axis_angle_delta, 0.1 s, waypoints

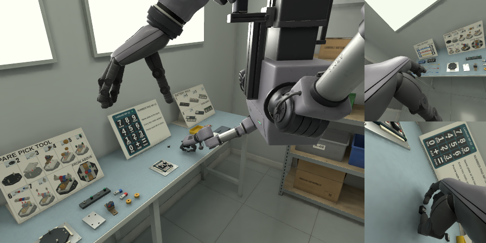R 336 -541 5, 3 -40 -91, 97 -22 13, 10, tips 15 28 109, 22 64 110, 5 43 74, -11 40 66, -27 37 59. L 411 317 631, 0 0 -100, -100 0 0, 96, tips 15 12 123, 26 -105 124, 5 -106 125, -16 -106 122, -40 -102 103. Base. Camera 306 742 759, 5 -92 -39, -100 -4 -3

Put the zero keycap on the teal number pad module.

right position: 0.0 -0.1 -0.2; rotation: 0.37 -0.56 -0.74 0.3; gripper: 1.2; thumb: 0.0 0.0 0.1; index: 0.0 0.0 0.0; middle: 0.0 0.0 0.0; ring: 0.0 0.0 -0.1; little: 0.0 0.0 0.0
left position: 0.0 0.0 0.0
base: 0.0 -0.1 0.0
